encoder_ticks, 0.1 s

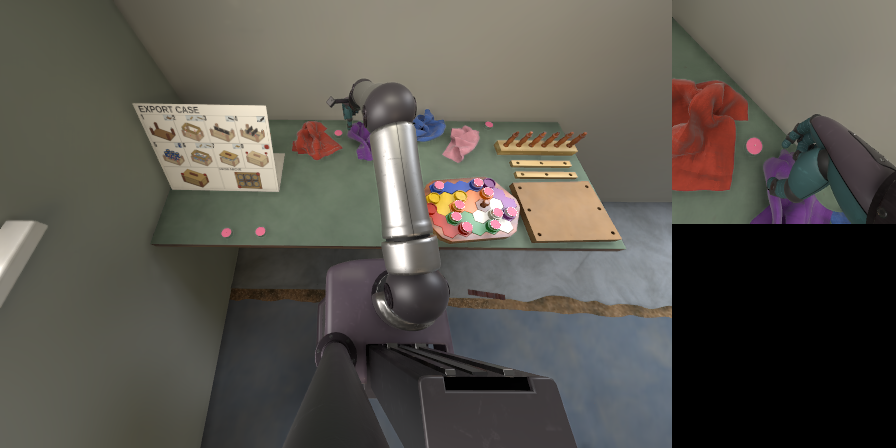R joints -9 67 -7 54 22 24 -21, 789 110 105, 0 0 -100, 98 22 0, 31, tips 15 15 125, 15 78 126, 6 43 74, -10 40 66, -21 39 60. Torso joints 704. Base. Camera 3 155 797, 41 0 -91, 0 -100 0
1940,2806,1969,2658,2296,2324,1810,31,15,15,125,15,78,126,6,43,74,-10,40,66,-21,39,60,704,0,0,2048

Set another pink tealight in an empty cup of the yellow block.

1922,2928,1964,2482,2284,2375,1827,31,15,15,125,15,78,126,7,43,74,-10,41,65,-21,39,60,704,0,0,2048
